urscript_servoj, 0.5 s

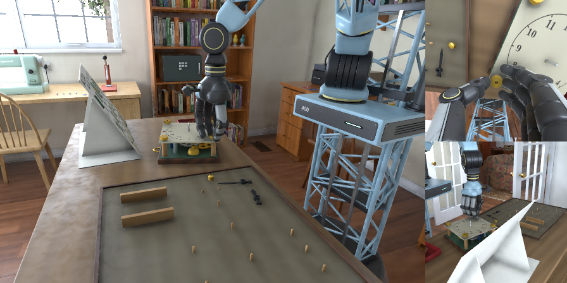R joints -34 28 -48 126 33 39 56, 547 -50 100, 0 0 -100, -4 -100 0, 21, tips 0 -22 176, 30 16 177, 0 22 179, -30 16 177. Torso joints 475. Base. Camera 912 663 396, -42 -83 -38, -89 45 2
servoj([-0.6002, 0.4823, -0.8293, 2.2063, 0.5675, 0.6857, 0.9777])
rq_move(221)
set_thumb([0.000, -0.022, 0.176])
set_index([0.030, 0.016, 0.177])
set_middle([0.000, 0.022, 0.179])
set_ring([-0.030, 0.016, 0.177])
set_torso([0.475])
set_base([0.000, 0.000, 0.0000])

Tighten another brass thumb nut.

servoj([-0.7781, 0.6185, -1.0826, 2.2052, 0.7949, 0.8044, 1.8045])
rq_move(245)
set_thumb([0.000, -0.016, 0.174])
set_index([0.030, 0.015, 0.177])
set_middle([0.000, 0.015, 0.177])
set_ring([-0.030, 0.015, 0.177])
set_base([0.000, 0.000, -0.0004])
